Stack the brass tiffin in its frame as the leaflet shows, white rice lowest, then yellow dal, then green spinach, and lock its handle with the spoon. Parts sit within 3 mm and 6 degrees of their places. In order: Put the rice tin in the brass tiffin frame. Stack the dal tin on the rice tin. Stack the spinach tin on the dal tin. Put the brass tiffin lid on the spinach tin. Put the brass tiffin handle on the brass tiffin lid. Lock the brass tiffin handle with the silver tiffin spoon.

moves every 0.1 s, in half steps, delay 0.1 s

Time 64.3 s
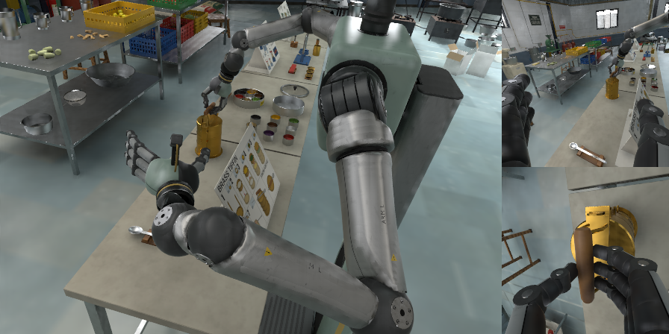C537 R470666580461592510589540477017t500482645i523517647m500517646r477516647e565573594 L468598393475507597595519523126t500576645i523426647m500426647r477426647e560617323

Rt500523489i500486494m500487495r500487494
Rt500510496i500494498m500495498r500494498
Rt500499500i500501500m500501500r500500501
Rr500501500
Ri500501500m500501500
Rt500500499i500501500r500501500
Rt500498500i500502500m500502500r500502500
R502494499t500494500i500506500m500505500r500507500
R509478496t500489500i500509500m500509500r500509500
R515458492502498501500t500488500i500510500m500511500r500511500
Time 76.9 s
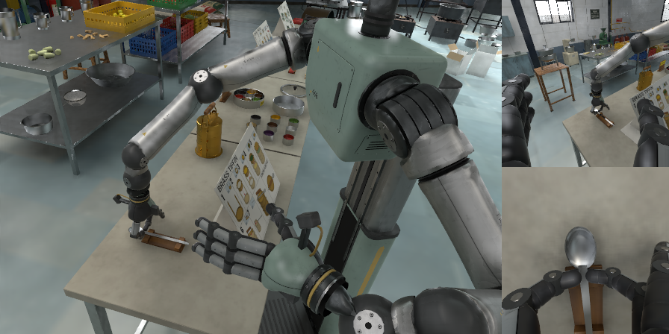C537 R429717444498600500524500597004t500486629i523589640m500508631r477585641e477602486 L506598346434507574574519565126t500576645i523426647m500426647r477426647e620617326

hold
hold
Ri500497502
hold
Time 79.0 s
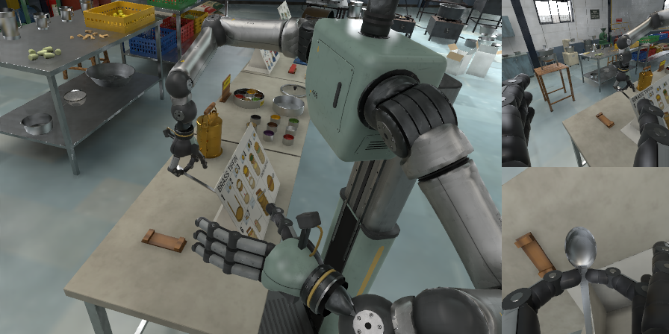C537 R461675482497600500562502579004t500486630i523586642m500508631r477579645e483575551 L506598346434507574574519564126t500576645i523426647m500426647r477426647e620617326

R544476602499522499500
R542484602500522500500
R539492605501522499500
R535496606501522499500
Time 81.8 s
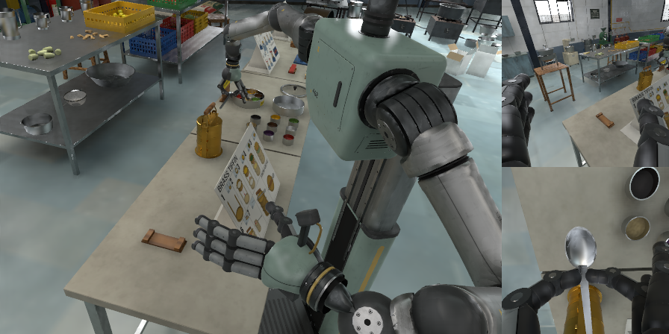C537 R487679639497600499597503477004t500486630i523586642m500508631r477579645e533573587 L506597347434507574574519564126t500576645i523426647m500426647r477426647e620617326

R498504482
hold
hold
hold
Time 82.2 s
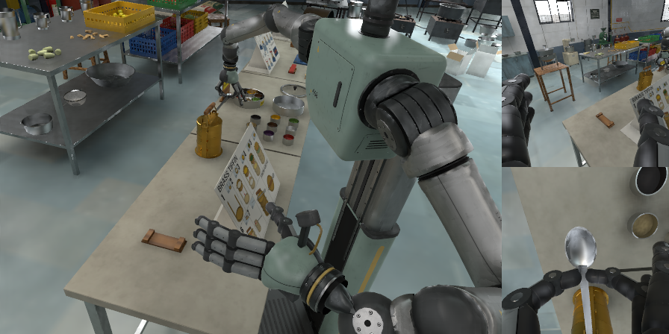C537 R485680638497600500597503474004t500486630i523586642m500508631r477579645e532573586 L506597347434507574574519564126t500576645i523426647m500426647r477426647e620617326

hold
Ri500501499m500486491r500499500
R503496497
R504496496
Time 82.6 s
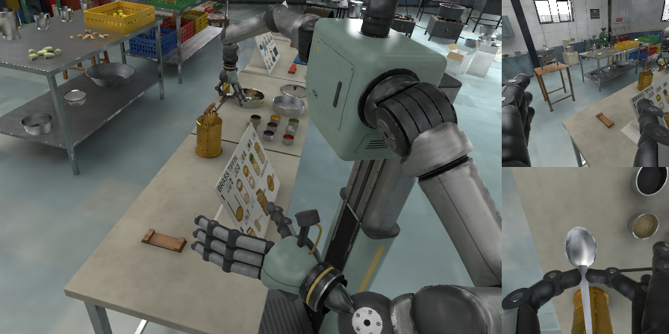C537 R485681638497600500597503474004t500486630i523586642m500508631r477579645e532573586 L505598347434507574574519564126t500576645i523426647m500426647r477426647e620617326

Ri500498501r500499500
hold
Ri500496502
hold
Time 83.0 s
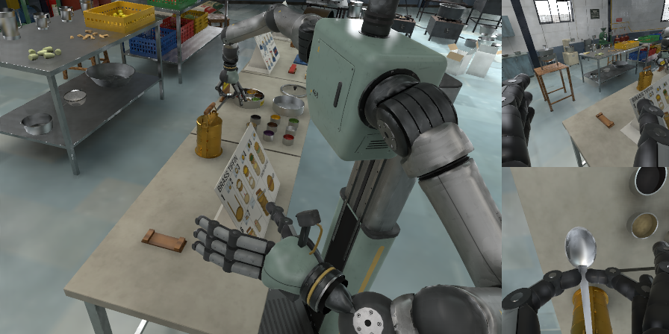C537 R485681637497600500597503474004t500486630i523585642m500508631r477577645e532573586 L506597347434507574574519564126t500576645i523426647m500426647r477426647e620617326

R501496496
R498494493500498500500i500497501
R498494490
R497496489
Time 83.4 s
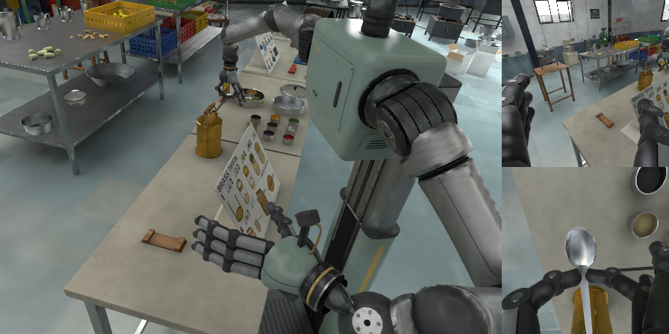C537 R485680637497600500597503475004t500486630i523581644m500508631r477577645e532573586 L506597347434507574574519564126t500576645i523426647m500426647r477426647e620617326

R498496490i500497501
R500496492
R501496490
R501496490
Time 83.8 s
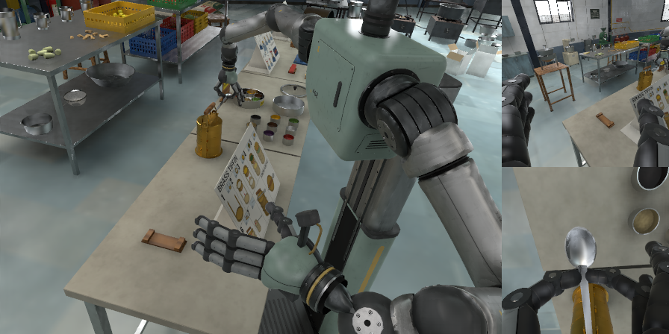C537 R484680635497600500597503475004t500486630i523578645m500508631r477577645e533573587 L506597347434507574574519564126t500576645i523426647m500426647r477426647e620617326

R500496492
R501498490
R500498489
R501496499
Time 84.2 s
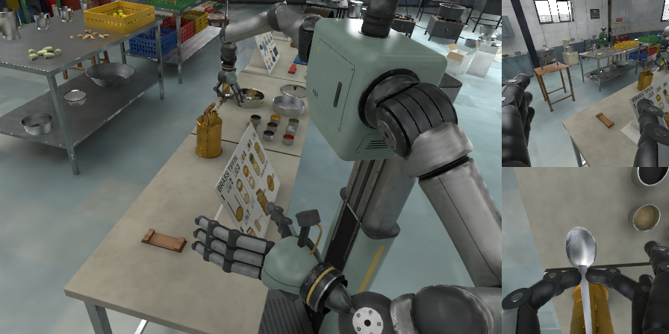C537 R484680633497600500597503475004t500486630i523578645m500508631r477577645e535572587 L506597347434507574574519564126t500576645i523426647m500426647r477426647e619617326

hold
R503498500
hold
hold
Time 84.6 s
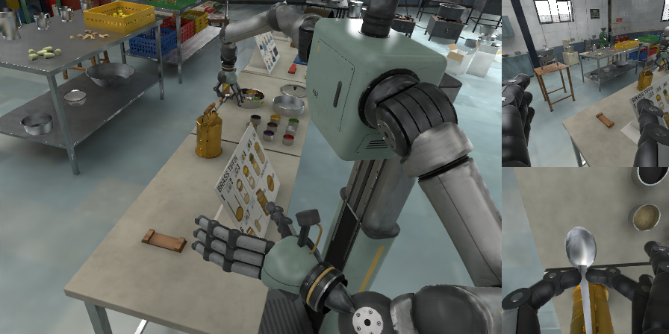C537 R484680633497600500597503475004t500486630i523578645m500508631r477577645e534572587 L506597347434507574574519564126t500576645i523426647m500426647r477426647e620617326

hold
hold
R501500499
R503500497
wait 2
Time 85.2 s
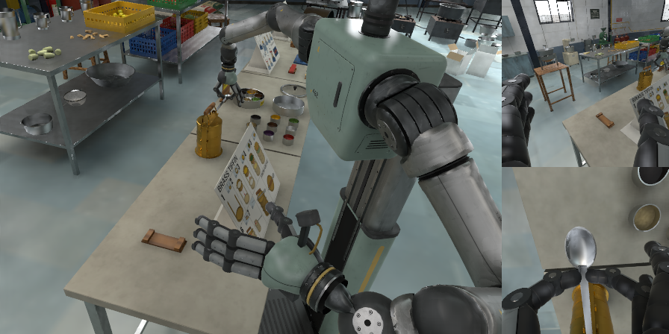C537 R484680633497600500597503475004t500486630i523578645m500508631r477577645e534573587 L506597347434507574574519564126t500576645i523426647m500426647r477426647e620617326

R503498500
hold
hold
hold
R501496496
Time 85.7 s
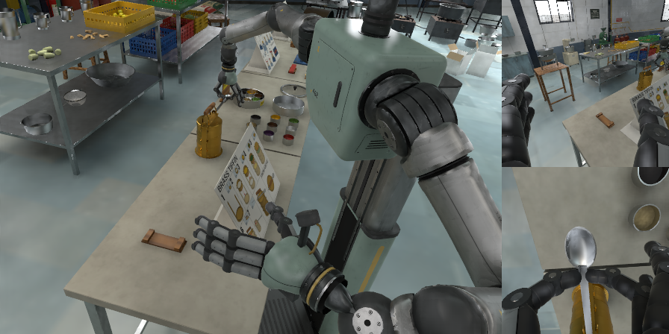C537 R484681633497600500597503475004t500486630i523578645m500508631r477577645e534573587 L506597347434507574574519564126t500576645i523426647m500426647r477426647e620617326

hold
R501498493
R501498493
R500498492
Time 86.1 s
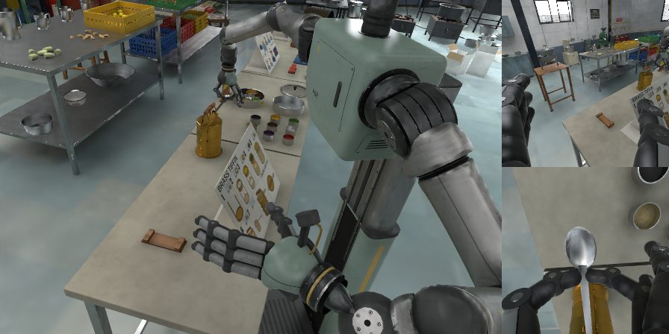C537 R484681632497600500597503475004t500486630i523578645m500508631r477577645e534572587 L506597347434507574574519564126t500576645i523426647m500426647r477426647e620617326

R500498492
R501496493
hold
hold
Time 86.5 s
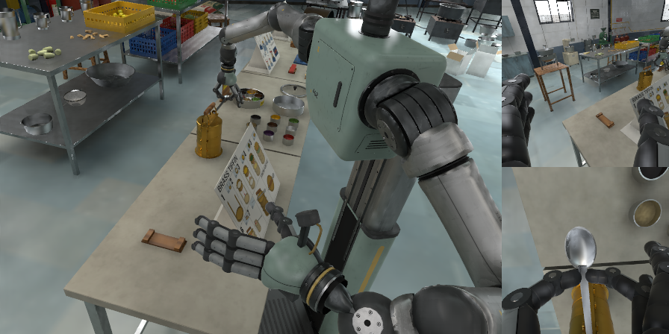C537 R483680631497600500597503475004t500486630i523578645m500508631r477577645e535572587 L506597347434507574574519564126t500576645i523426647m500426647r477426647e620617326

R501498499
R501498496
R498498482
R493496463
R490496449
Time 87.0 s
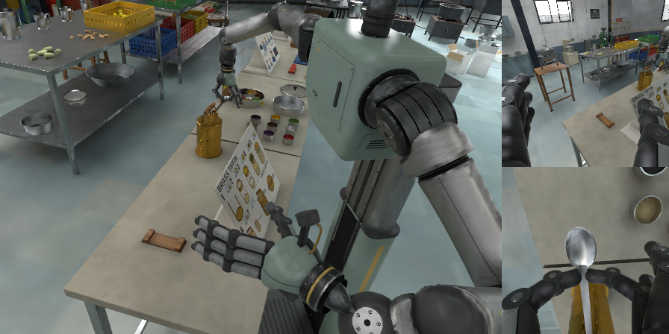C537 R482681629497600500597503475004t500486630i523578645m500508631r477577645e536572587 L506597347434507574574519564126t500576645i523426647m500426647r477426647e620617326

R490498444
R487498441
R487496441
R487496441
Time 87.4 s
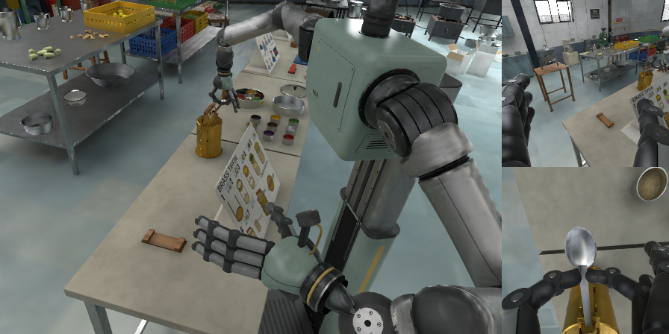C537 R479681617497600500597503475004t500486630i523578645m500508631r477577645e539571588 L506597347434507574574519564126t500576645i523426647m500426647r477426647e620617326

R488498445
R491498456
R495498470
hold
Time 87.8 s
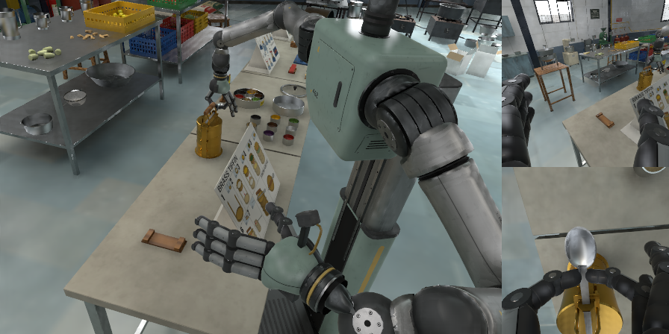C537 R476680606497600500597503475004t500486630i523577645m500508631r477577645e540571588 L506598346434507574574519564126t500576645i523426647m500426647r477426647e620617326

R501498496
hold
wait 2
R503498497501500501500
R501496493503500503500
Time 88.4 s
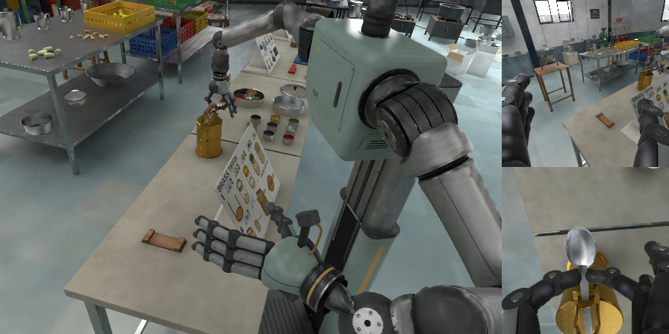C537 R476681605497600500597503475004t500486630i523578645m500508631r477577645e540571588 L506598347434507574574519564126t500576645i523426647m500426647r477426647e620617326

R501496490
R501498490
R501498493
R500498492
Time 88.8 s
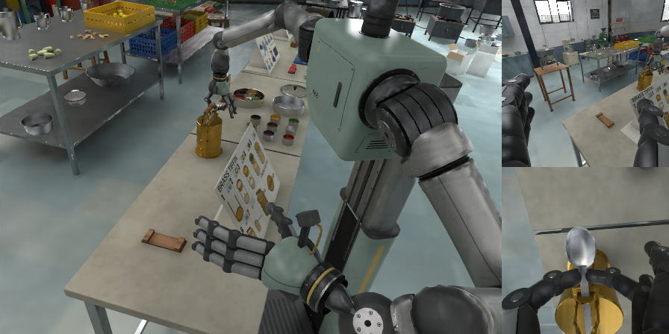C537 R476680603496600501597504475004t500486630i523578645m500508631r477577645e541570588 L506597347434507574574519564126t500576645i523426647m500426647r477426647e620617326

R500498489
R500498489
R500498489
R500498489
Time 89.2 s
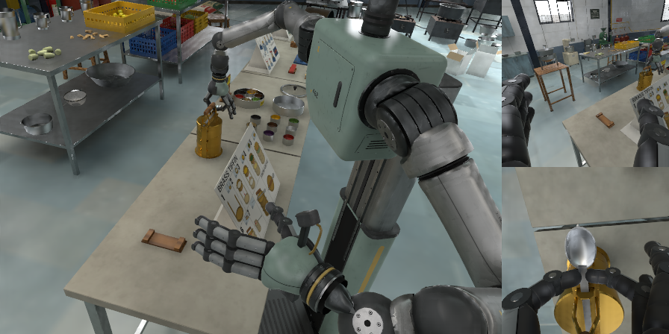C537 R475680601496600501597504475004t500486630i523578645m500508631r477577645e541570588 L506598347434507574574519564126t500576645i523426647m500426647r477426647e620617326

R500498489
R501498490
R501498490
R501498490
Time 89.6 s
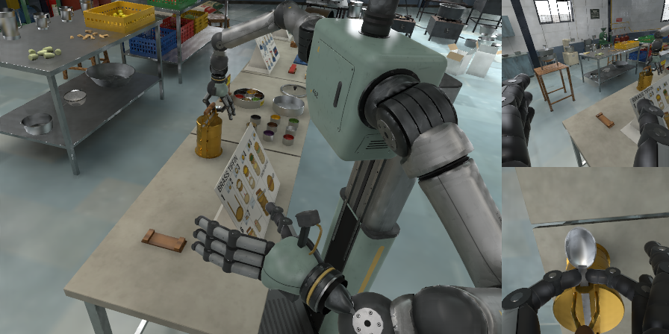C537 R475680599496600501597504475004t500486630i523578645m500508631r477577645e541570588 L506598347434507574574519564126t500576645i523426647m500426647r477426647e620617326

R500498489
R500498489
hold
hold
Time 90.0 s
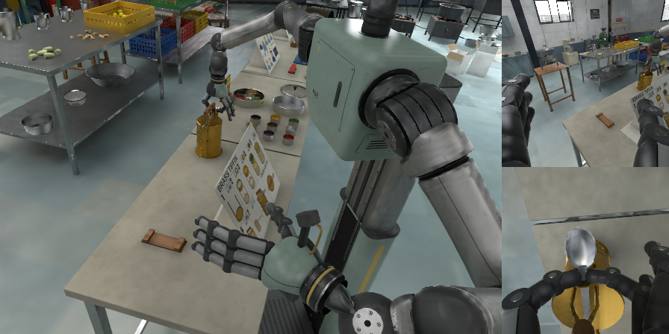C537 R474680597496600501597504475004t500486630i523578645m500508631r477577645e540570588 L506598347434507574574519564126t500576645i523426647m500426647r477426647e620617326

hold
Rt500504498m500493496
R501496499500502500500t500500501m500499500
Rt500499500m500501500
R501498499500498500500
Rt500498500m500502500
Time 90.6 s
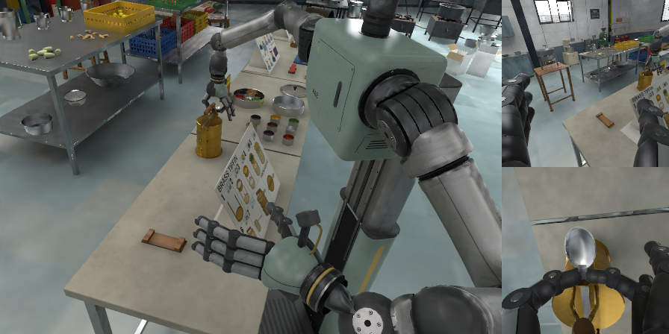C537 R474680597496600501596504474004t500486630i523578645m500508631r477577645e540570588 L506597347434507574574519564126t500576645i523426647m500426647r477426647e620617326

R503494500501500501500t500498500m500502500
R504476501t500494500i500502499m500506500r500502499
R509454505506500503500t500491499i500512494m500510500r500512494e528502505
R520438519514500508500t500490500i500517491m500512499r500517491e561500508
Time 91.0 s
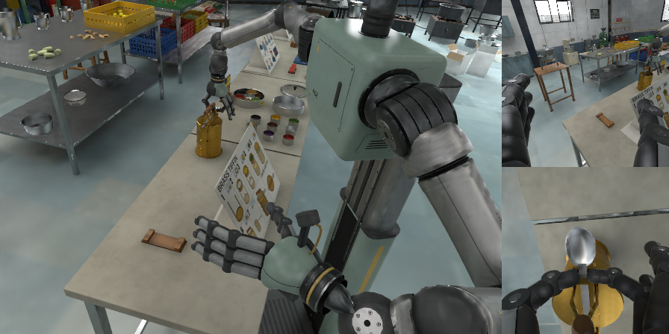C537 R474677597496600502597505475012t500483630i523579644m500512631r477578645e544570589 L505598347434507574574519564126t500576645i523426647m500426647r477426647e620617326

R536432531523500513500t500490500i500514492m500512499r500514492e587494507
R547434541527500517500t500489501i500513491m500511500r500513491e596492500
R547438544530500517500t500489502i500509493m500511501r500509492e599496497
R544444541530500517500t500488507i500507494m500512506r500507494
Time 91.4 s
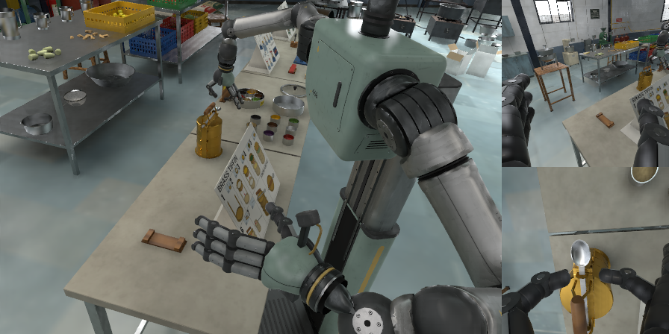C537 R482663605486597520595519477037t500471630i523597634m500526630r477597634e564569589 L506597347434507574574519564126t500576645i523426647m500426647r477426647e620617326

R539452537526500516500t500491508m500511508
R532462530522500512500t500495505m500507506r500503498
R520474519514500508500t500498502i500503497
R509488508507500504500r500503497
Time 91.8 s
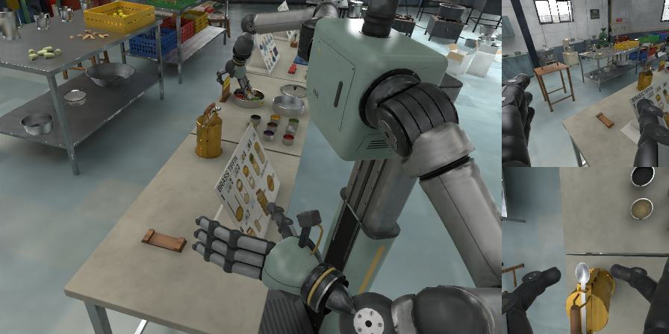C537 R489654612477591535593531481059t500461637i523600631m500538638r477599632e577568587 L506597346434507574574519564126t500576645i523426647m500426647r477426647e620617326

R503496503
hold
Rt500500499
hold
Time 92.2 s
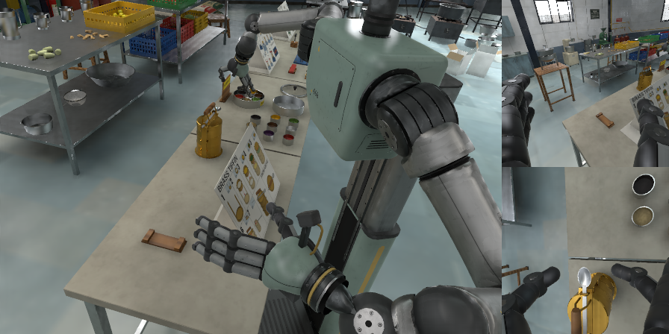C537 R490653614475589538592534482060t500460638i523600631m500538638r477602629e579567586 L506597346434507574574519564126t500576645i523426647m500426647r477426647e620617326

hold
hold
hold
hold
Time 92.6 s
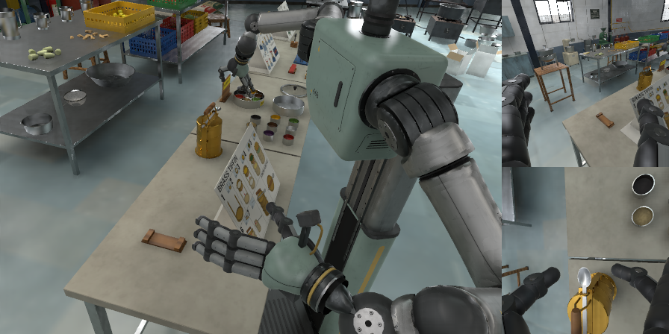C537 R490653614475589538592534482060t500460637i523600631m500538638r477602629e579567586 L506597346434507574574519564126t500576645i523426647m500426647r477426647e620617326

hold
hold
hold
hold
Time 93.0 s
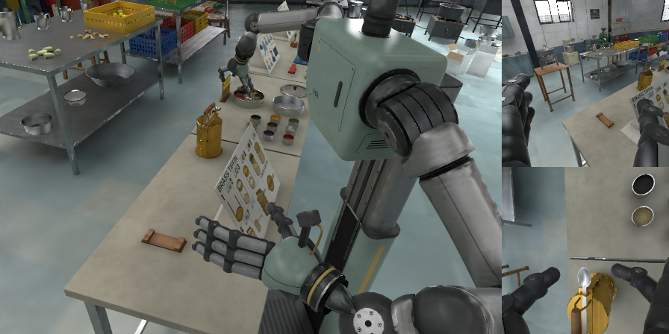C537 R490653614475589538592534482060t500460637i523600631m500538638r477602629e579567586 L506597347434507574574519564126t500576645i523426647m500426647r477426647e620617326

done
